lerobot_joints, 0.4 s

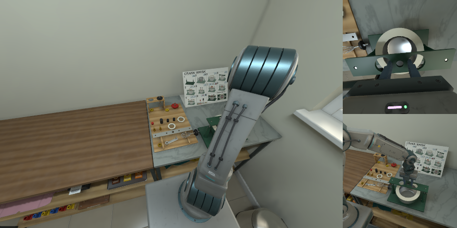R joints 37 18 -11 109 4 53 -49, 370 -335 184, 0 -1 -100, -3 -100 1, 41. Torso joints 534. Base. Head -14 46. Camera 2 130 696, 68 -17 -72, -25 -97 0
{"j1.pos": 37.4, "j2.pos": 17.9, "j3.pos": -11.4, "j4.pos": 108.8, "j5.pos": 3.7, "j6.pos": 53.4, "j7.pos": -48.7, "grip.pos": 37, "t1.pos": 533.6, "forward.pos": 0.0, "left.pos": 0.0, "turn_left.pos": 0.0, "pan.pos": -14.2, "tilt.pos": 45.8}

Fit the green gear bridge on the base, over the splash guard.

{"j1.pos": 37.6, "j2.pos": 18.6, "j3.pos": -11.3, "j4.pos": 109.5, "j5.pos": 3.9, "j6.pos": 52.0, "j7.pos": -48.9, "grip.pos": 30, "t1.pos": 533.7, "forward.pos": 0.1, "left.pos": 0.0, "turn_left.pos": 0.0, "pan.pos": -14.2, "tilt.pos": 45.7}
